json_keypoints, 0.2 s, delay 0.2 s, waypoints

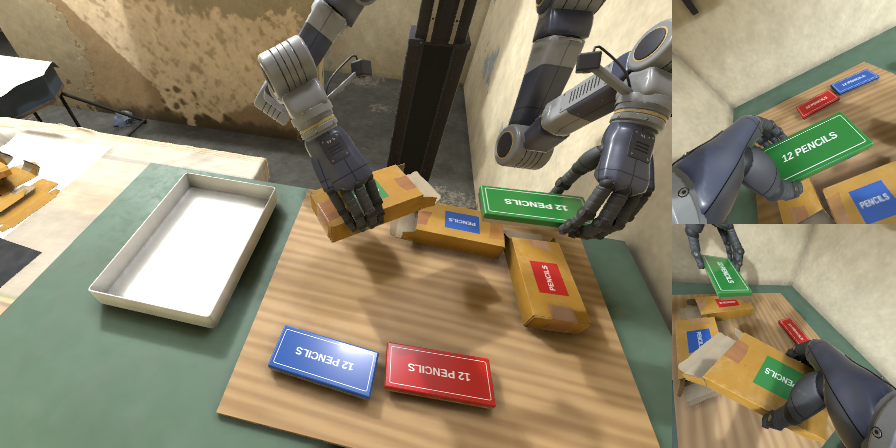R 496 -118 153, -18 23 -96, 78 62 0, 86, tips 15 -4 124, 21 98 126, 4 97 125, -12 97 122, -28 100 105. L 488 197 193, 0 -25 -97, -100 -1 0, 65, tips 15 -7 125, 21 -87 125, 4 -87 126, -12 -87 121, -28 -84 109. Base. Camera 919 -87 547, -67 -12 -74, -20 98 3
{"right": {"points": [517.1, -145.6, 267.5, 453.9, -151.4, 152.7, 537.2, -85.2, 152.7], "thumb": [15.2, -3.7, 124.4], "index": [21.0, 98.0, 125.7], "middle": [3.8, 97.5, 125.4], "ring": [-12.0, 96.9, 121.6], "little": [-28.1, 99.6, 104.9]}, "left": {"points": [487.4, 226.4, 309.7, 445.4, 196.3, 193.3, 530.5, 196.8, 193.6], "thumb": [15.4, -7.0, 124.6], "index": [20.9, -86.9, 125.4], "middle": [4.0, -87.3, 125.6], "ring": [-12.4, -87.2, 121.4], "little": [-27.6, -84.0, 109.0]}, "base": [0.0, 0.0, 0.000]}

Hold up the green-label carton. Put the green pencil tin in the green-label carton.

{"right": {"points": [503.6, -143.3, 277.0, 447.6, -128.5, 162.2, 533.1, -93.4, 162.2], "thumb": [13.1, 14.1, 125.8], "index": [21.2, 89.3, 126.5], "middle": [4.0, 96.1, 126.3], "ring": [-12.5, 94.6, 121.5], "little": [-28.9, 98.7, 105.3]}, "left": {"points": [484.5, 224.9, 311.1, 448.7, 194.6, 195.1, 519.5, 194.7, 194.8], "thumb": [15.0, -25.8, 123.5], "index": [20.9, -77.3, 125.3], "middle": [4.1, -81.8, 125.3], "ring": [-12.2, -83.8, 121.5], "little": [-27.5, -83.9, 109.0]}, "base": [-0.4, 0.3, 0.000]}
